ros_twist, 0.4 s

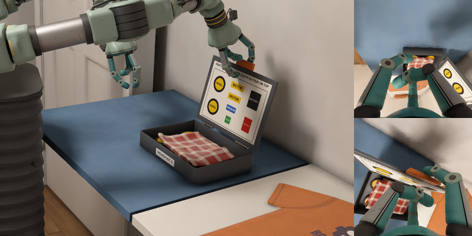R 762 -82 1030, 51 7 -86, 25 -97 7, 43, tips 0 29 102, 26 15 147, -25 14 147. L 487 67 941, 20 -24 -95, 60 80 -7, 28, tips 0 -28 103, 7 -4 147, -26 -15 147. Base. Camera 94 -1545 1494, 30 88 -37, 95 -30 6

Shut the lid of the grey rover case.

right_twist: {linear: {x: -0.128, y: -0.040, z: 0.015}, angular: {x: 0.11, y: 0.15, z: 0.08}}
right_gripper: {position: 0.043}
right_thumb: {thumb_x: 0.000, thumb_y: 0.000, thumb_z: 0.000}
right_index: {index_x: 0.000, index_y: 0.000, index_z: 0.000}
right_middle: {middle_x: 0.000, middle_y: 0.000, middle_z: 0.000}
left_twist: {linear: {x: -0.078, y: 0.100, z: 0.021}, angular: {x: -0.05, y: -0.05, z: -0.27}}
left_gripper: {position: 0.028}
left_thumb: {thumb_x: 0.000, thumb_y: 0.000, thumb_z: 0.000}
left_index: {index_x: 0.000, index_y: 0.000, index_z: 0.000}
left_middle: {middle_x: 0.000, middle_y: 0.000, middle_z: 0.000}
cmd_vel: {linear: {x: 0.000, y: 0.000}, angular: {z: 0.000}}
